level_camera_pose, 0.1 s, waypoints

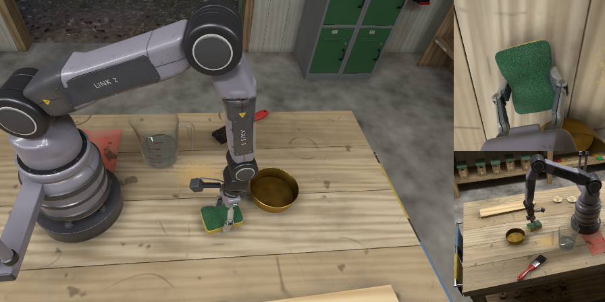R 28 710 410, -16 99 -6, -34 0 94, 54. Camera 732, 4 75 66, 100 -6 0
R507677353484599494466500594054

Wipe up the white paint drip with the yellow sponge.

R510677354484599494465500594053
